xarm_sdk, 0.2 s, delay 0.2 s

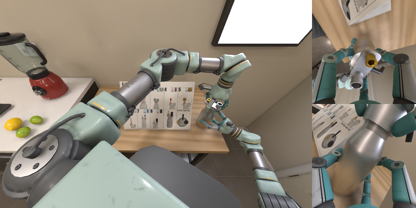R 593 -11 898, 19 98 1, 98 -19 -1, 66, tips 0 -61 146, 20 24 143, -20 24 143. L 575 -9 992, -1 0 -100, 72 70 -1, 57, tips 0 38 147, 31 -17 147, -31 -18 147. Base. Head 33 47. Camera 94 42 1425, 57 37 -73, 54 -84 0
right.set_servo_cartesian([592.7, -10.9, 897.7, -48.6, -89.5, -52.2])
right.set_gripper_position(392)
right.move_thumb(0.0, -60.5, 146.0)
right.move_index(19.6, 23.6, 143.5)
right.move_middle(-19.9, 23.8, 143.2)
left.set_servo_cartesian([574.8, -8.6, 991.9, -179.7, -0.2, 134.1])
left.set_gripper_position(341)
left.move_thumb(0.0, 37.9, 146.9)
left.move_index(31.1, -17.5, 147.3)
left.move_middle(-31.3, -17.8, 147.1)
base.move(0.0, 0.0, 0.0)
head.move(32.7, 47.0)

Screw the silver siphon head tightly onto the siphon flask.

right.set_servo_cartesian([592.8, -10.9, 896.7, -46.7, -89.5, -54.0])
right.set_gripper_position(301)
right.move_thumb(0.0, -32.5, 144.0)
right.move_index(9.0, 8.5, 137.5)
right.move_middle(-12.8, 5.8, 138.2)
left.set_servo_cartesian([575.1, -8.6, 990.8, -180.1, -0.3, 103.0])
left.set_gripper_position(221)
left.move_thumb(0.0, 10.5, 136.0)
left.move_index(-0.7, 0.1, 130.0)
left.move_middle(1.3, 0.3, 129.8)
